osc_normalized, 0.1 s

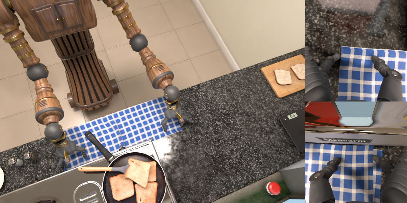R 713 -168 20, 50 8 -86, 13 -99 -2, 79, tips 0 -49 145, 23 103 129, 0 48 147, -23 103 129. L 724 374 20, 50 -3 -87, 0 -100 3, 80, tips 0 50 145, 23 -103 129, 0 -48 147, -23 -102 129. Camera 976 56 1257, -32 20 -93, 37 93 7

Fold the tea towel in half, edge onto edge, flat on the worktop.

[0.002, 0.023, -0.001, 0.000, 0.000, 0.000, -0.26, 0.000, 0.000, 0.000, 0.000, 0.000, 0.000, 0.000, 0.000, 0.000, 0.000, 0.000, 0.000, -0.004, -0.028, 0.000, 0.000, 0.000, 0.000, -0.27, 0.000, 0.000, 0.000, 0.000, 0.000, 0.000, 0.000, 0.000, 0.000, 0.000, 0.000, 0.000]
